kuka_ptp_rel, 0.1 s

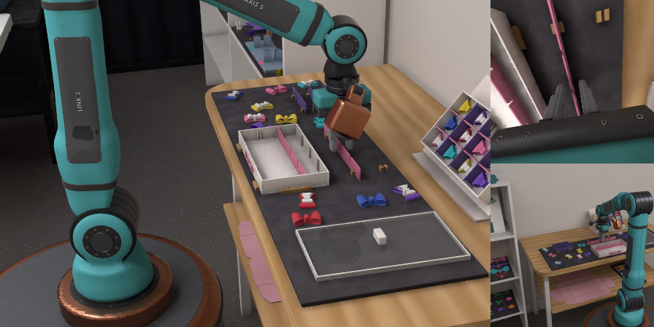R joints -16 -4 122 0 62 82, 556 140 34, 0 -1 -100, 91 41 0, 24. Camera 676 -1183 658, -22 87 -45, 97 22 -5

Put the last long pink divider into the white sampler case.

PTP_REL {A1 -0.01, A2 0.02, A3 -0.04, A4 0.00, A5 0.08, A6 0.01}
GRIP(0.4)
